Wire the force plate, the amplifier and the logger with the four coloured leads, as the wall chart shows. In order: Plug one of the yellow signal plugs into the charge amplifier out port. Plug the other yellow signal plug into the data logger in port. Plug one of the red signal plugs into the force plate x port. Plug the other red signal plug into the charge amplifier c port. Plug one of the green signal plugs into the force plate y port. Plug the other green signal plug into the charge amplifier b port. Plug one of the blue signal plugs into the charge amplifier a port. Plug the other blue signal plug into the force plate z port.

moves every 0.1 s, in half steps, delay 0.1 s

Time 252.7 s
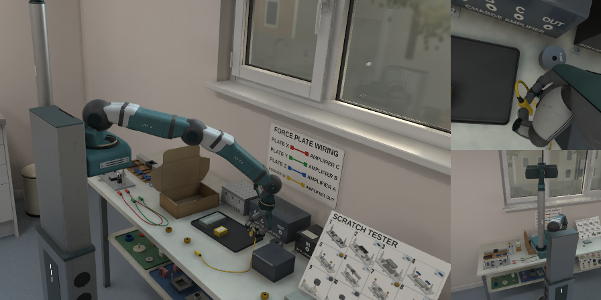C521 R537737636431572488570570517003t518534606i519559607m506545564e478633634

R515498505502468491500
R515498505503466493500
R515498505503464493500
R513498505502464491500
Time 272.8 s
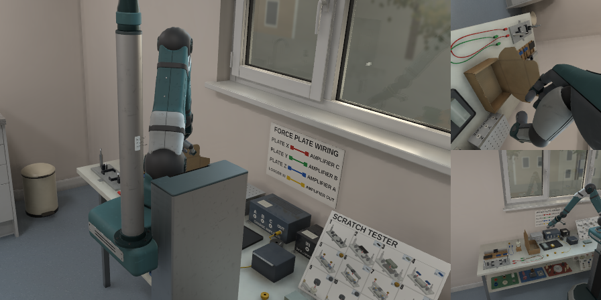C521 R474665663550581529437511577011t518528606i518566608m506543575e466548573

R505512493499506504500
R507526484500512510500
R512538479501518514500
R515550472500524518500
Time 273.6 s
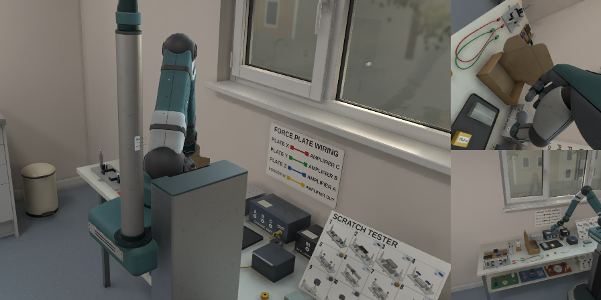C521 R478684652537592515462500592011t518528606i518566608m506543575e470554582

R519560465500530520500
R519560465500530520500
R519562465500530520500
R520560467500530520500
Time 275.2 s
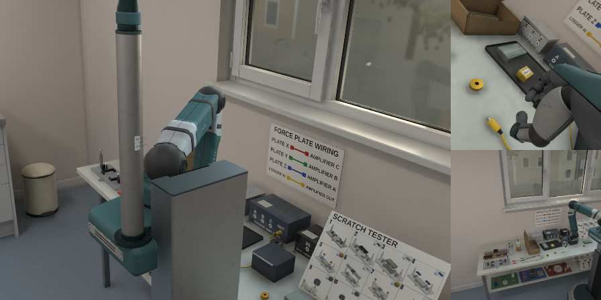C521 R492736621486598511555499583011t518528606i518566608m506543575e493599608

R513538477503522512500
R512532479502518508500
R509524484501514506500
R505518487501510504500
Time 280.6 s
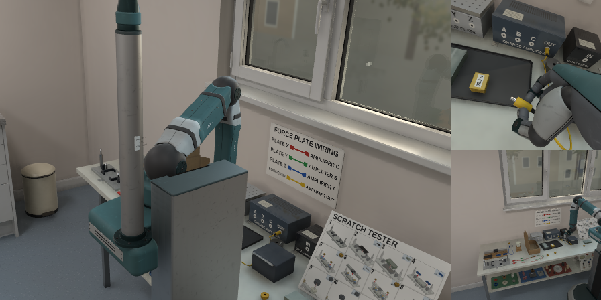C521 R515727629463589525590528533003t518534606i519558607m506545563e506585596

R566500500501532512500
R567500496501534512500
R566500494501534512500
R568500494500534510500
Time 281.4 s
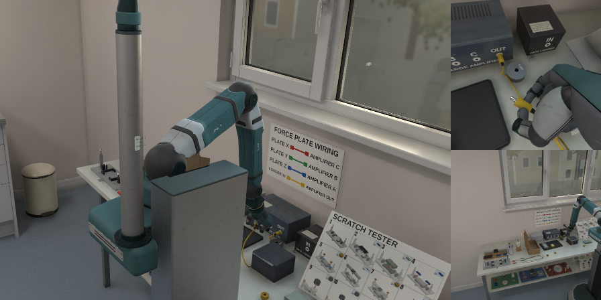C521 R544727629465582545588545485003t518534606i519558607m506545563e519588588

R568502481499534513500
R570502481499534513500t501505498i501495498
R570502481500534510500t501504499i500496499
R570506481500532510500t501505498i500495498
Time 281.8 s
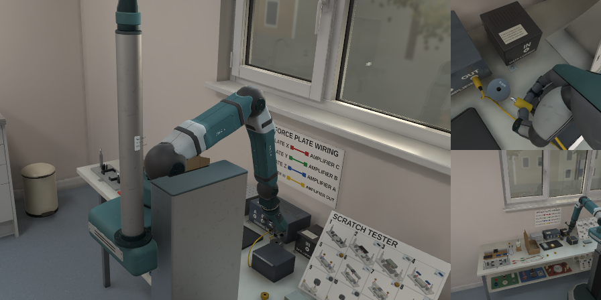C521 R558727626471580553576553463003t518534606i519558607m506545563e525590583

R570512481500534510500
R569520479500534510500t501507497i501494496
R565530478500532510500i502493496
R555546480500526508500t501508496
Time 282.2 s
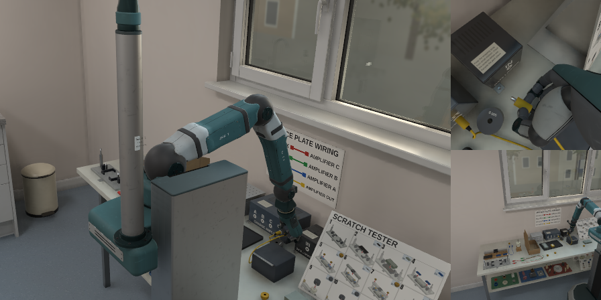C521 R574731622479578559560558445002t518534606i518558607m506545563e531598579

R544560485499520504500
R531560491500512502500t501509496i501492496
R520552496500506502500
R512540499500504500500
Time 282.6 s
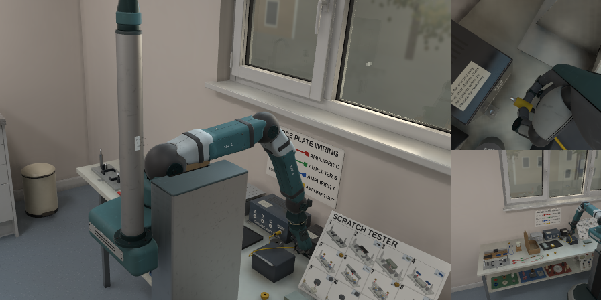C521 R582743620484577561550560437002t518535606i519558607m506545563e535612578

R509528502
R504514501t501507497i501493497
R502506500t501506497i500494497m500500499
Rt501503499i500496498
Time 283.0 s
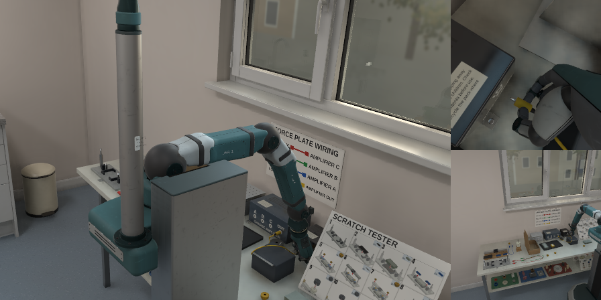C521 R584748620485577562549560437002t518535606i519558607m506545563e536616578

hold
Rt500504499m500500501
R503498503502502498500
R508496509503504495500
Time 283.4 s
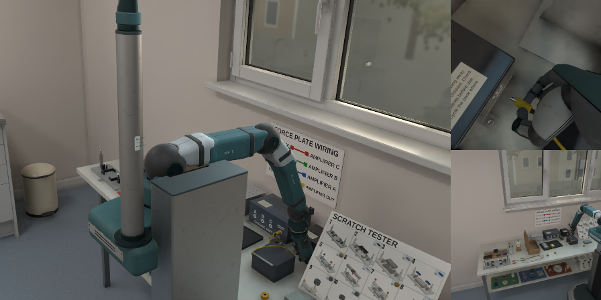C521 R584749620485577562549560437003t519534607i519558607m506545563e536616578

R512496510503504495500
R512498508503502497500
R509500506
R508500507
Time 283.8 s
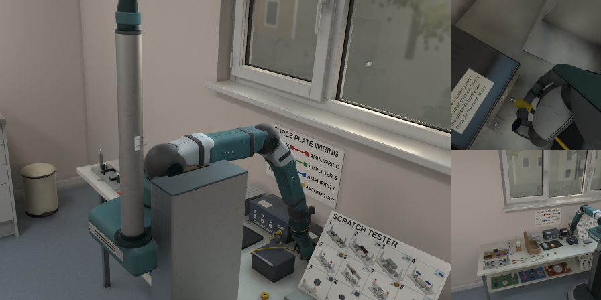C521 R586748622488576564549561437003t518534607i519558607m506545563e536617579

R505500505
R507500505t501506497
R508500507t501507497i501495498
R508500507t501508496i501494497
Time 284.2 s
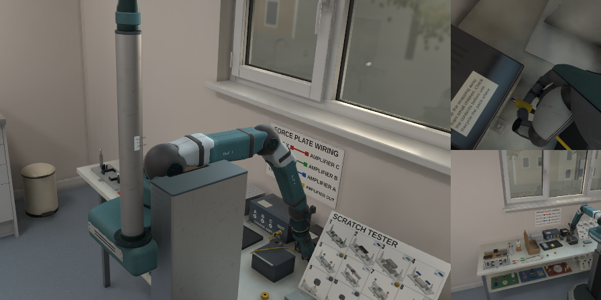C521 R587748623488576564549561437003t518534607i519558607m506545563e536618579

R509500506t501509496i501493497m500500499
R509500506i501493496
Rt502509496
hold
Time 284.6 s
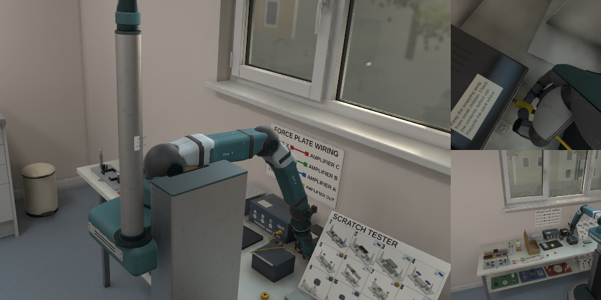C521 R588748624488576564549561437002t517534606i519557607m506545563e536619579

R503502503500500500500i501493497
hold
hold
R500502500
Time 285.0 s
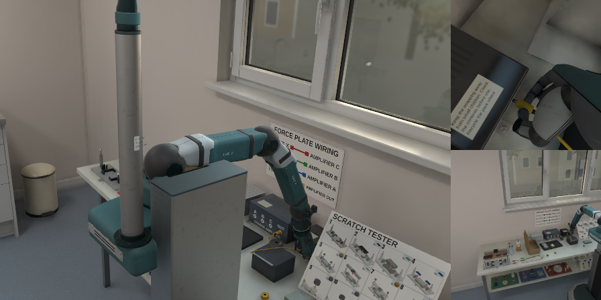C521 R588748624489576564549561437002t518534606i519557607m506545562e536619579

R495502495
R490502492
R488500492t502508496i501494497
R488498492t501505498i500497499
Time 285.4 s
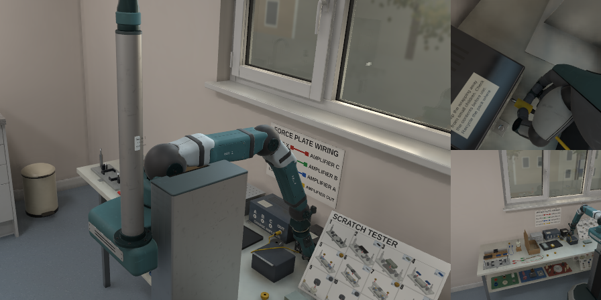C521 R587748622489576564549561437002t518534606i518557607m506545562e536617579

R491500494t501504498
Rm500500501
R498500498
hold
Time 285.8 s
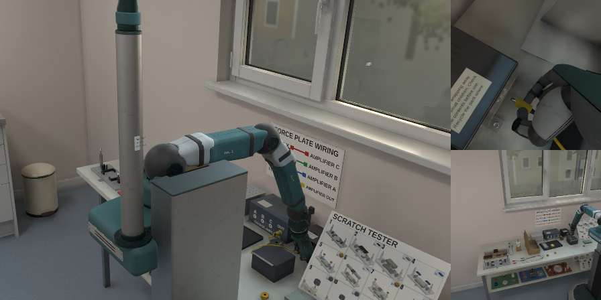C521 R586748621489576564549561437003t519534606i518558608m506545563e536616578

hold
hold
hold
R500500502502500498500
R502500502505498493500
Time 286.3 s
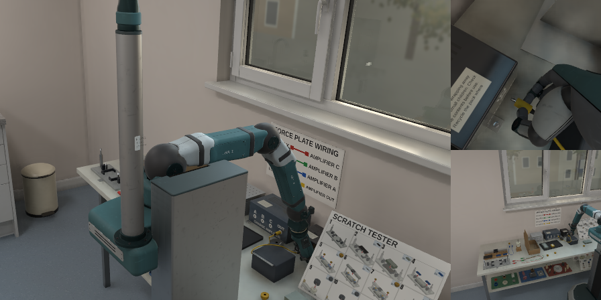C521 R585748622489576565550561438003t519534606i518558608m506545563e536616579

R504500501504496491500
R504500501504496491500
R505500503504496491500
R505500503505498493500
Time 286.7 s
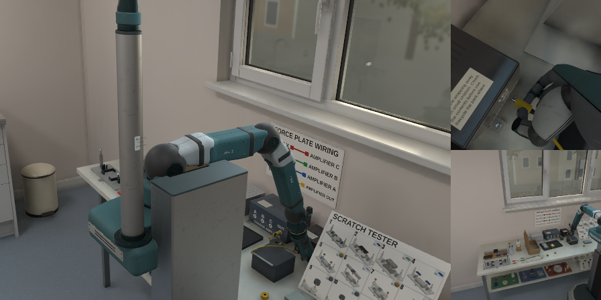C521 R587748622492574567555559441003t519534606i518558608m506545563e536616578

R505500503
R505500505
R507500505
R507500505
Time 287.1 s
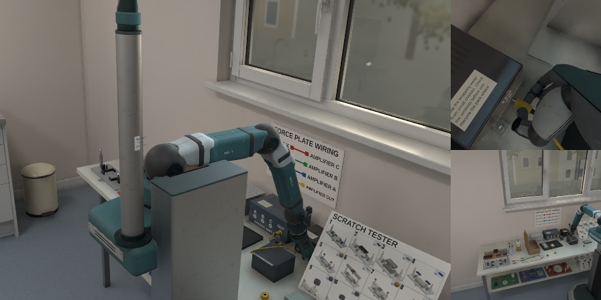C521 R588748623493573568556559442003t519534606i518558608m506545563e536617578

R505500505
R505500505t500505498i501496497
R507500505t500506498i501495497
R508500507t500507497i501494497
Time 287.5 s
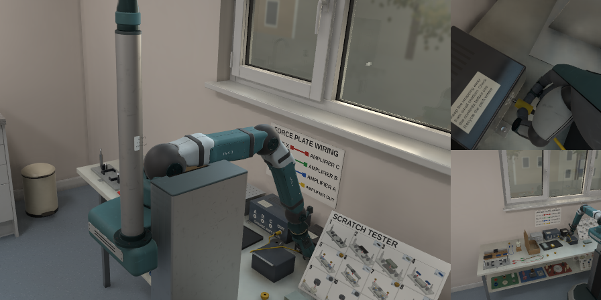C521 R589748624493573568556559442003t518533606i518558607m506545563e536617579

R507502505t501508497i501494497
Rt501509496i501493496m500500499
Rt502510496
Rt502509496
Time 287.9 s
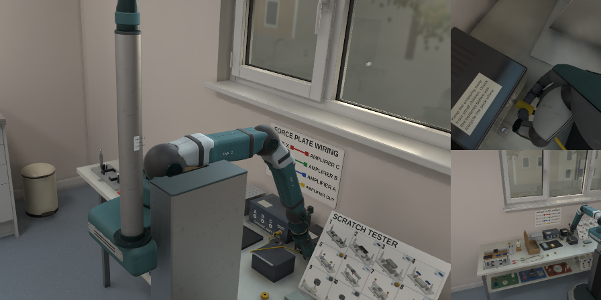C521 R589748624493573568556559442003t517534606i518557607m506545563e536618578

R503500503
R498500500
R493502497
R491500494
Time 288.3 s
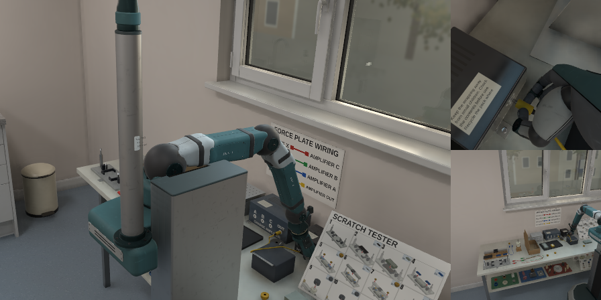C521 R588748623493573568556559442002t518534606i518557607m506545562e536617578

R488500492t501508497i501494497
R488500490t501505498i501496498
R491500494t501504499i501497499
R493500497m500500501
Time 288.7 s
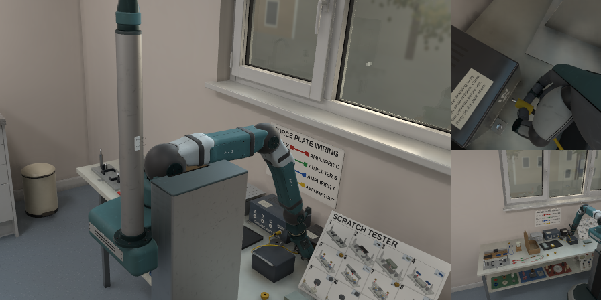C521 R586748622493573568556559442003t518534606i519558607m506545562e536616578

hold
Ri500496498
hold
hold
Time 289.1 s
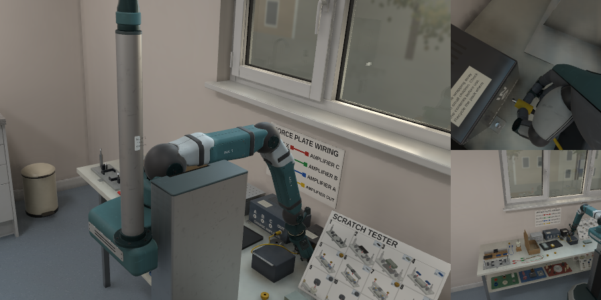C521 R586748622493573568556559442003t518534607i518558608m506545563e536616578

R502498500502502500500
R504498501504506499500
R505498505504506499500
R506500507
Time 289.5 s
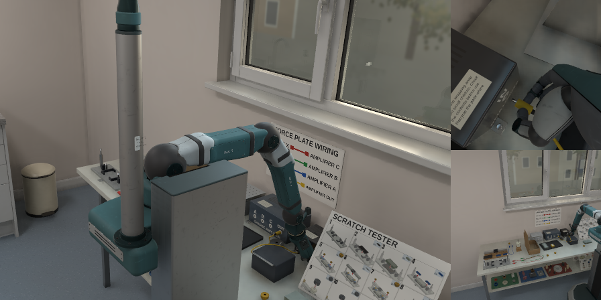C521 R587748622496572569555559441003t518534607i518558608m506545563e536616578

R505500505502502500500
R505500503
R505500503
R505500503
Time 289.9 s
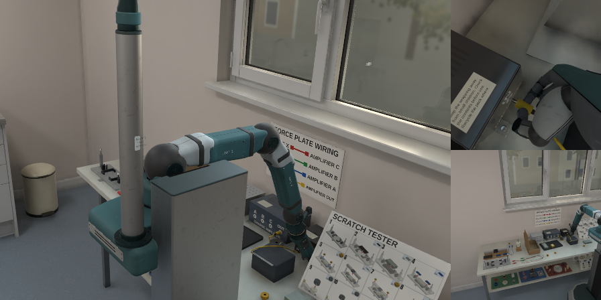C521 R588748623497572570554560441003t518534607i518558608m506545563e536616579

R505500505
R507500505
R507500505
R507500505t501505498
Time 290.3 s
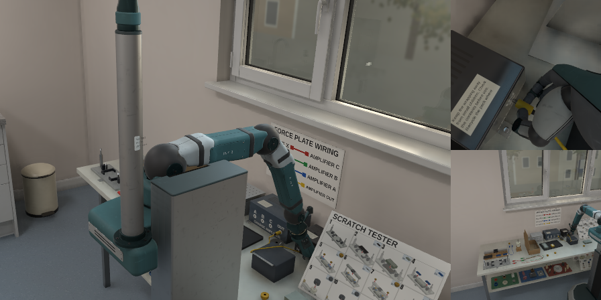C521 R589748624497572570554560441003t518533607i518558608m506545563e536617579

Rt501506497i501495497
Rt501507497i501494497
Rt501508497
Rt502509496i502493496m500500499
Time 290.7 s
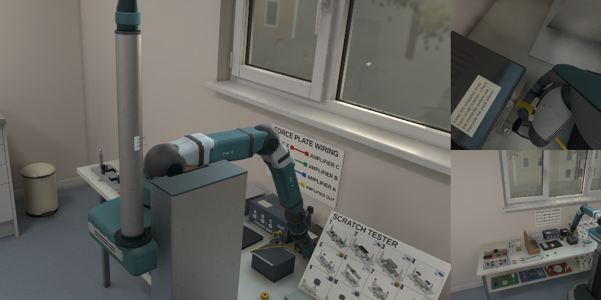C521 R589748624497572570554560441003t518534606i518558607m506545563e536617579

Rt502511495i502491495
R505500505t502514493i502488493
R508500509t502515493i502487492
R508500510
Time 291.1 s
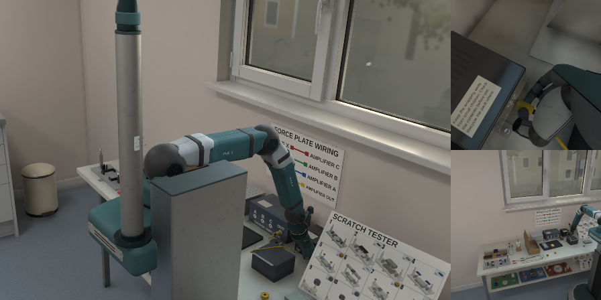C521 R589748624496572570554560441002t518534606i518558607m506545562e536618579

R509498512
R511498512500498498500
R513498514t503513494
R513498514
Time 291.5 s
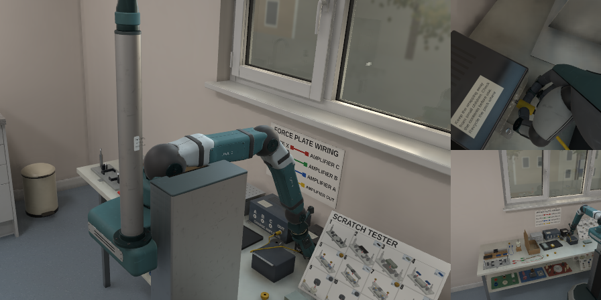C521 R590748625496572569554560441002t517535605i520558608m506545562e536618579

R513498514
R515498513
R515498513
Rt502514494
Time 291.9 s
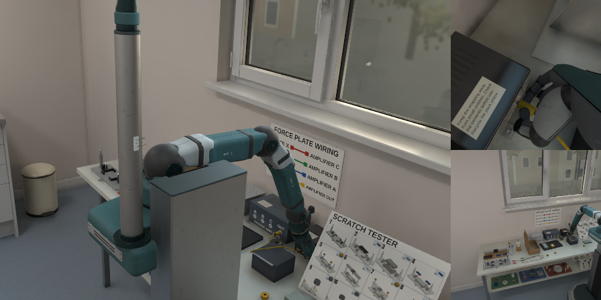C521 R590748625496572569554560441002t517535605i520558608m506545562e536619579

R513500512
hold
R510500510
hold
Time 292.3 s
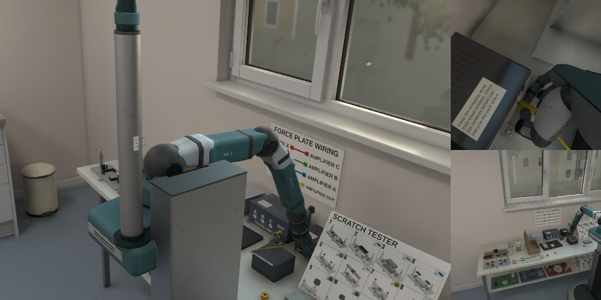C521 R590748625496572569554560441002t515535605i520558608m506545562e536619579

hold
R506502509
R506504509
hold
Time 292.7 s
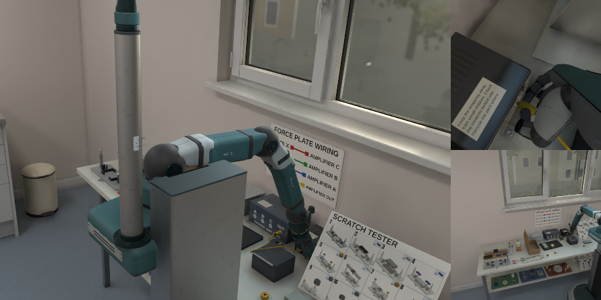C521 R590748625496572569554560441002t515535605i520558608m506545562e536619579

R508504510
R510504510
R512506508
R510506510
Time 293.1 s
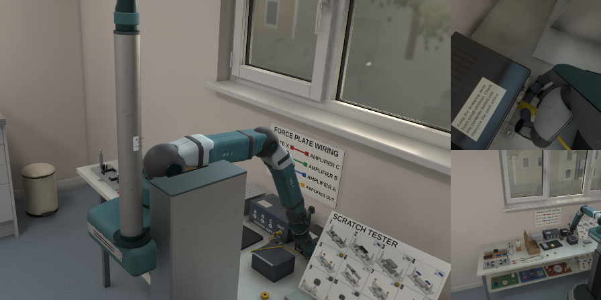C521 R591748625496572569555560441001t514535605i520558607m506545562e536620579

R509506512
R507504515
R505502515
R505500515
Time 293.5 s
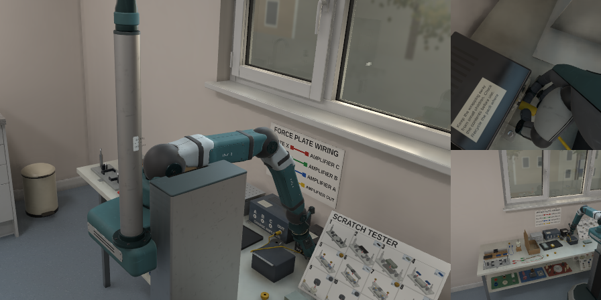C521 R591748625496572570554560441001t514535605i520558607m506545562e536620579

R507498513
R508498510
R510498510
R512498508
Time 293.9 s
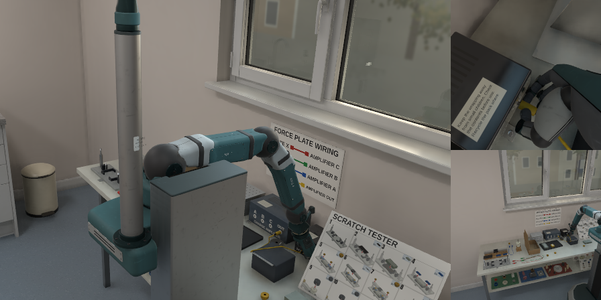C521 R591748625496572569554560441001t514535605i520558608m506545562e536619579

R512500508
R510502510
R508502510
hold
R507502513
